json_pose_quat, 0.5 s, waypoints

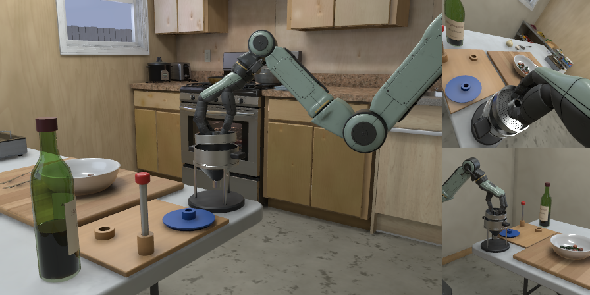R 615 293 205, -2 3 -100, 76 65 0, 20, tips 21 37 148, 28 74 149, 5 77 150, -16 71 145. Camera -214 1046 403, 72 -67 -21, -68 -73 -1
{"arm": {"position": [0.615, 0.293, 0.205], "rotation": [0.015, -0.421, -0.907, -0.008], "gripper": 0.020, "thumb": [0.021, 0.037, 0.148], "index": [0.028, 0.074, 0.149], "middle": [0.005, 0.077, 0.150], "ring": [-0.016, 0.071, 0.145]}}

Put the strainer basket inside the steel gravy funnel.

{"arm": {"position": [0.614, 0.291, 0.191], "rotation": [0.016, -0.421, -0.907, -0.007], "gripper": 0.005, "thumb": [0.021, 0.053, 0.143], "index": [0.027, 0.066, 0.146], "middle": [0.006, 0.070, 0.148], "ring": [-0.016, 0.072, 0.145]}}
